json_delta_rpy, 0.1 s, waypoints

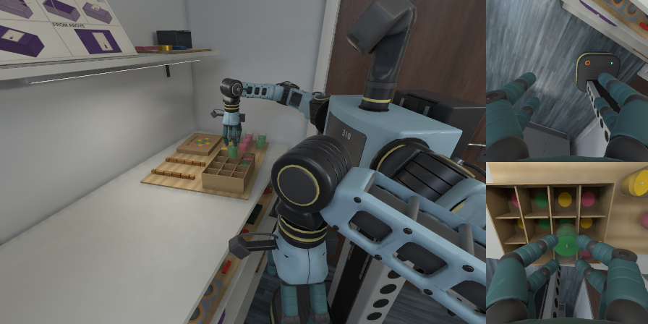R 394 -358 169, -1 0 -100, -33 -94 1, 21, tips 19 -18 130, 19 19 130, -19 19 130, -19 -19 130. L 332 331 208, 0 0 -100, 0 -100 0, 76, tips 19 46 131, 19 -46 131, -19 -46 131, -19 46 131. Base. Camera 423 534 555, -7 -87 -48, -100 8 1

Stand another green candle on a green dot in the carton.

{"right": {"position": {"x": 2.8, "y": 3.0, "z": 0.0}, "rotation": {"roll": 0.1, "pitch": -0.1, "yaw": 0.0}, "grip": 0.06, "thumb": {"thumb_x": -1.0, "thumb_y": 13.9, "thumb_z": -5.0}, "index": {"index_x": 0.0, "index_y": -23.0, "index_z": -10.0}, "middle": {"middle_x": 0.0, "middle_y": -23.0, "middle_z": -10.1}, "ring": {"ring_x": 0.0, "ring_y": 23.0, "ring_z": -10.0}}, "left": {"position": {"x": 0.0, "y": -0.9, "z": 0.4}, "thumb": {"thumb_x": 0.0, "thumb_y": -0.2, "thumb_z": 0.0}, "index": {"index_x": 0.0, "index_y": -0.6, "index_z": 0.5}, "middle": {"middle_x": 0.0, "middle_y": -0.6, "middle_z": 0.3}, "ring": {"ring_x": 0.0, "ring_y": 0.3, "ring_z": 0.0}}, "base": {"forward": 0.0, "left": -0.4, "turn_left": 0.0}}
